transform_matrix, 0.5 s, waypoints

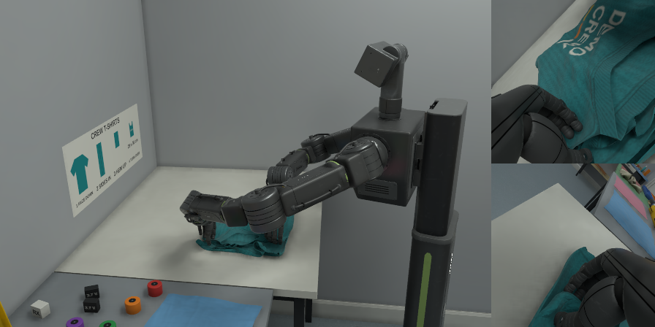R 333 172 20, 1 -6 -100, -26 96 -6, 21, tips 13 22 105, 18 55 105, 3 55 105, -11 55 102, -23 56 92. L 534 272 19, 2 -6 -100, -34 94 -6, 20, tips 13 -22 104, 18 -55 105, 3 -55 105, -10 -56 102, -23 -56 92. Base. Camera -241 1410 775, 46 -82 -34, -88 -48 -3
right matrix: -0.967 -0.256 0.014 0.333 -0.256 0.965 -0.062 0.172 0.002 -0.063 -0.998 0.020; gripper: 0.021; thumb: 0.013 0.022 0.105; index: 0.018 0.055 0.105; middle: 0.003 0.055 0.105; ring: -0.011 0.055 0.102; little: -0.023 0.056 0.092
left matrix: -0.941 -0.338 0.018 0.534 -0.339 0.939 -0.059 0.272 0.003 -0.062 -0.998 0.019; gripper: 0.020; thumb: 0.013 -0.022 0.104; index: 0.018 -0.055 0.105; middle: 0.003 -0.055 0.105; ring: -0.010 -0.056 0.102; little: -0.023 -0.056 0.092
base: 0.000 0.000 0.000

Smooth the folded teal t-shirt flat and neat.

right matrix: -0.967 -0.255 0.024 0.334 -0.256 0.964 -0.074 0.169 -0.005 -0.077 -0.997 0.020; gripper: 0.001; thumb: 0.014 0.035 0.101; index: 0.018 0.047 0.103; middle: 0.003 0.050 0.104; ring: -0.011 0.049 0.102; little: -0.023 0.050 0.092
left matrix: -0.941 -0.338 0.027 0.535 -0.339 0.938 -0.071 0.268 -0.002 -0.076 -0.997 0.019; gripper: 0.001; thumb: 0.014 -0.036 0.101; index: 0.018 -0.047 0.103; middle: 0.003 -0.050 0.104; ring: -0.011 -0.048 0.102; little: -0.023 -0.050 0.092
